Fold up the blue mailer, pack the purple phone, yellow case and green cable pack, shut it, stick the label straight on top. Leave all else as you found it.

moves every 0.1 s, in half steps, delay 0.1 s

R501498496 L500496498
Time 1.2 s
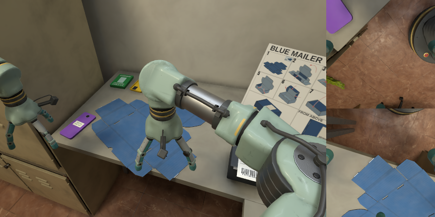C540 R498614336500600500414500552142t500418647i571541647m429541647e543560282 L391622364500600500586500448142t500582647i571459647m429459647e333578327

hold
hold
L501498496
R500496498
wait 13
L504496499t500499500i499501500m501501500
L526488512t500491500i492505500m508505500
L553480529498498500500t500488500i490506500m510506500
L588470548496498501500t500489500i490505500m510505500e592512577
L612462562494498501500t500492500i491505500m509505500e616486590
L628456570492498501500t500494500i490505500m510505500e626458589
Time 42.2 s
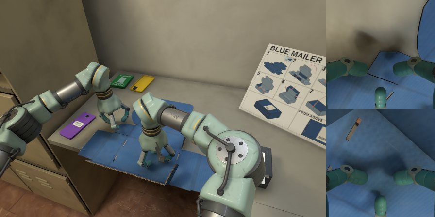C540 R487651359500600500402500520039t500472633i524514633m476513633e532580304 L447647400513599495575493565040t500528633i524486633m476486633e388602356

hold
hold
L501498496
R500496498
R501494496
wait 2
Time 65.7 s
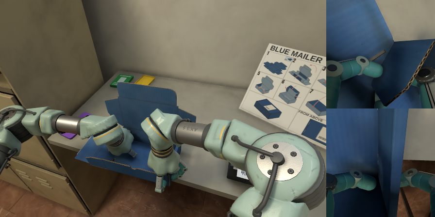C540 R496648336504600500568497426022t500484630i519514634m484509630e541565291 L460653374506589545524455586002t500506632i515503630m495498632e386600355

R489506496497500490500t500493503i502498499m494504503
R495514495t500493501i505500497m493504501
R501520496497500494500t500494501i499497498m504497500
R504522497t500494501i499498499
R506520499i500499500
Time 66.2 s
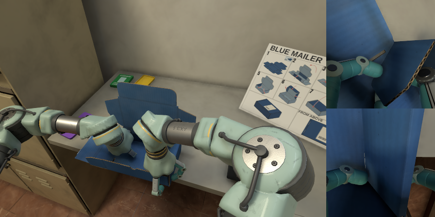C540 R495649336509600498567492426042t500470633i526516633m476513633e538565293 L460653374506589545524455586002t500506632i515503630m495498632e387600355

R508514501503500506500m505498500
R510510501504500516500m505498500
R512504502507500523500m505498500
R512500502508500527500m505497500
R510498502508500527500m505497500
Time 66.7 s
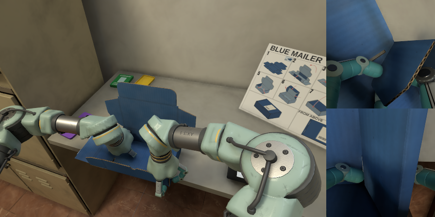C540 R497652336501600500568499427037t500467634i526515633m485509633e545570290 L460653374506589545524455586002t500506632i515503630m495498632e387600355

R508496503508500529500m505497500
R508496501508500529500t500501499i499500500m501499499
R508496503508500527500t500509496i490494495m510495492
R508498503507500519500t500518491i481489488m518490483
Rt500523486i477487482m524488477
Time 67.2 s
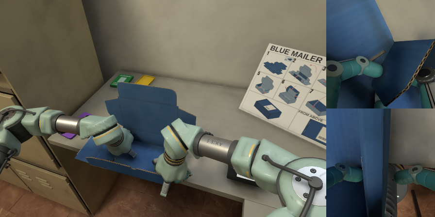C540 R498652336483598505567515427034t500466635i523513632m487506633e555575284 L460653374506589545524455586002t500506632i515503630m495498632e387600355

Rt500516491i484491489m520489481
R499488504t500515491i484489490m523490482
Rt500511494i486490493m523493484 L489542494
R495488507502500500500t500510493i486490492m523494483
R495490507499500492500i486489488m523494479
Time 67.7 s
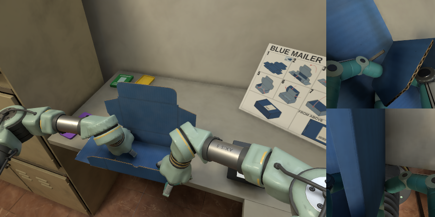C540 R499653335479597506566519427011t500482631i512509627m493500631e558577282 L460653374506589545524455586002t500506632i515503630m495498632e387600355

R493492507498500484500i485489487m523494478
R493494507495500479500m524494478
R495494507495500477500i485489486
R495496507494500475500
R495498507494498475500t500508493i485488484m524494477
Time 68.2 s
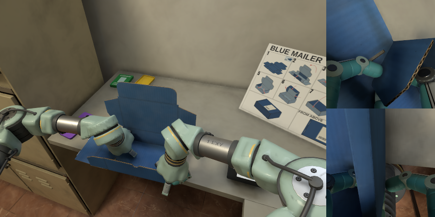C540 R499653335490599503567509426010t500482630i512509629m493501631e551573287 L460653374506589545524455586002t500506632i515503630m495498632e387600355

R497498507494498475500
R497498507492500475500
Rt500508495m524495477
R497498507498500488500
hold
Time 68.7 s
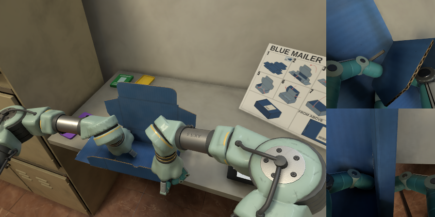C540 R499653335505600498567495426010t500482629i511510629m494502631e543569291 L460653374506589545523455586002t500506632i515503630m495498632e387600355

Rt500507497i485487483
hold
Ri484487482m525495477
R497496508500498500500t500503499i491492492m513495490
R495490509500498502500t500500499i499500500m501500500
R494482511503498504500t500498500i501501500m499500500
